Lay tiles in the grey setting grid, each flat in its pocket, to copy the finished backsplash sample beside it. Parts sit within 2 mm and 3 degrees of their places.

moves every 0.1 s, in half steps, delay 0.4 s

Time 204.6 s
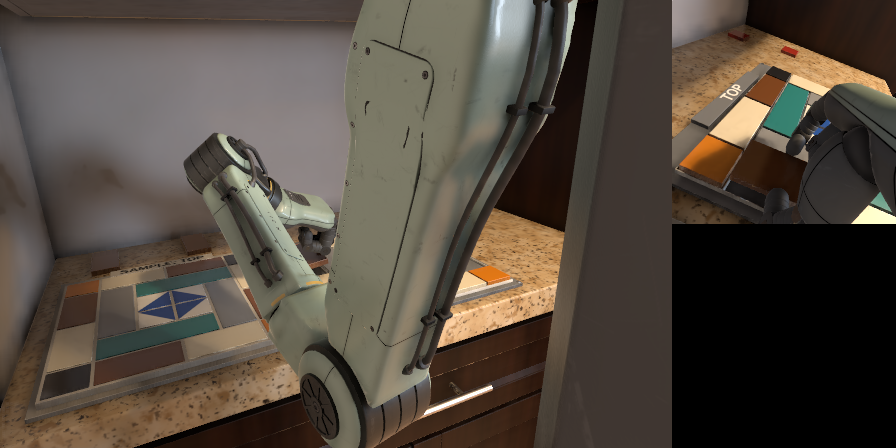C520 R482582434497594535590487542025t522525630i522586631m508554576r486551568e503572336

R500508500
R500504500
hold
R496500503
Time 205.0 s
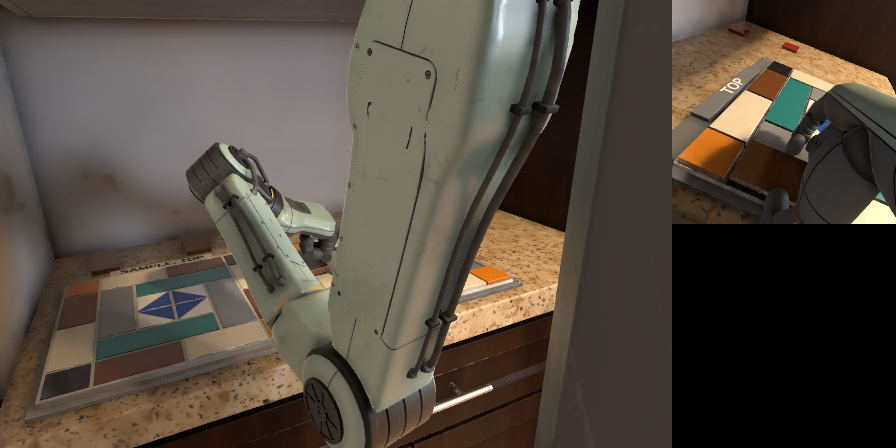C520 R482585434497594535590487542025t522525630i522586631m508554576r486551568e504573335

R494500504499500502500t500509497i501491497r500501499
R496500503496500509500t500503499i500497499r500501500
R501502503492500516500t501500500i501500500r500499500
R503502504494500513500t500499500i500501500r500499501
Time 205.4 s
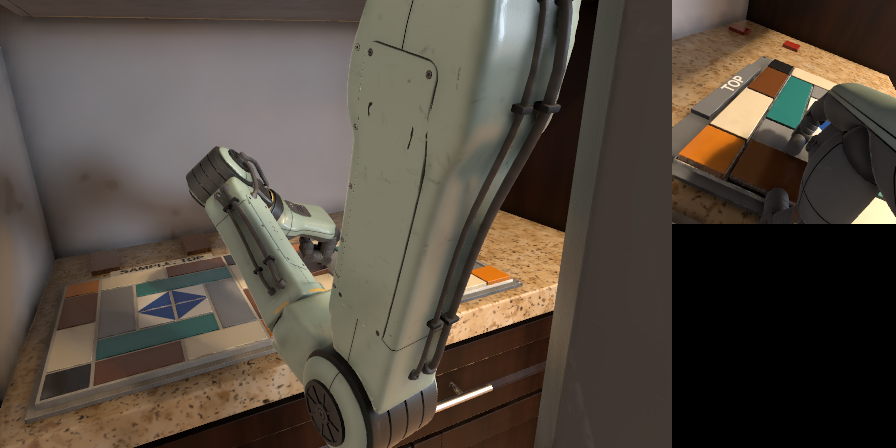C520 R482586434497594535590487542025t522525630i522586631m508554576r486551568e504573335

R502498501t500498500
Rt500498500i499502500
Rt500497501i500504500m500499503r500499503
Ri499504501m500499507r500499506
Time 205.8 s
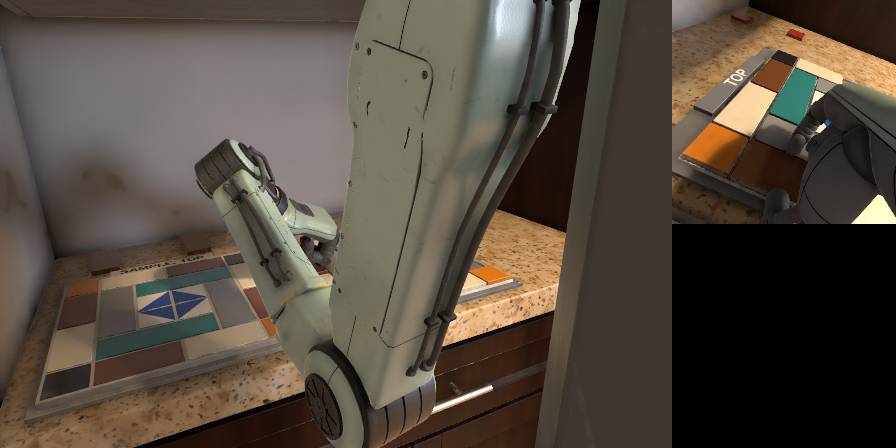C520 R482586435489594531591496542026t522525630i523586631m508554576r487551568e504573336

Rm500500507r500498507
Rm500500507r500499507
R500490500m500500506
R496480503
